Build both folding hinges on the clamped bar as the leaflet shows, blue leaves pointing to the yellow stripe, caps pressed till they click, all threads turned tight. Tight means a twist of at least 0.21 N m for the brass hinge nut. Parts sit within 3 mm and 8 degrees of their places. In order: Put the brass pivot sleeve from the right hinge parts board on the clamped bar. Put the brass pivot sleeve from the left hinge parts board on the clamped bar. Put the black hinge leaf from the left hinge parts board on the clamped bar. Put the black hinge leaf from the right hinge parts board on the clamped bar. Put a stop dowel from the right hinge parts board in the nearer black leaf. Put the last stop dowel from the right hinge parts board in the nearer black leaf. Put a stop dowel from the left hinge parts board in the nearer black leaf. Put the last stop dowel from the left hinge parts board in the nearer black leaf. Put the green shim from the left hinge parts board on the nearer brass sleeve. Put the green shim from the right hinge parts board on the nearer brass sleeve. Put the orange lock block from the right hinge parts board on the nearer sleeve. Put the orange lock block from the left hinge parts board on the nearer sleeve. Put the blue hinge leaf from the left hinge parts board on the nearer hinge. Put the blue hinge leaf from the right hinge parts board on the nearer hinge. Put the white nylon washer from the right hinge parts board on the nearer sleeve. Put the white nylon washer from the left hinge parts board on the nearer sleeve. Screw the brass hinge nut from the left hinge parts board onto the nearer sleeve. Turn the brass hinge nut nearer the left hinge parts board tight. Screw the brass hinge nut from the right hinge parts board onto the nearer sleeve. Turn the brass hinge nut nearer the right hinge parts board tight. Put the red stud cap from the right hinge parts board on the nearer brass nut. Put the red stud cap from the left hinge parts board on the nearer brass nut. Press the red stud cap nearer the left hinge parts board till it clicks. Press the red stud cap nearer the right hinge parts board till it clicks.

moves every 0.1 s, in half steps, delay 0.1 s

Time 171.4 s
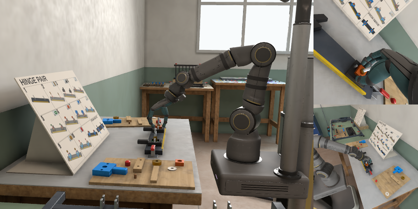C510 R503572545500600498400501507033t513516604i520562605m505561605e598498523

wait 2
R500500500502500500500t500506500i500495500m500496500
R502500500502500502500
Rt500506500i500494500m500496500
R500500500t500505500i500494500m500496500
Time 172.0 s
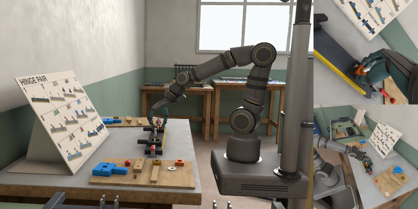C510 R503572545500600499400500507026t513520605i520558605m505559605e598498523

R498500500502500500500t500504500i500494500m500496500
Rt500499500i500499500m500496501
Rt500504499i499497499m500499500
Rt501511497i499495498m500498498
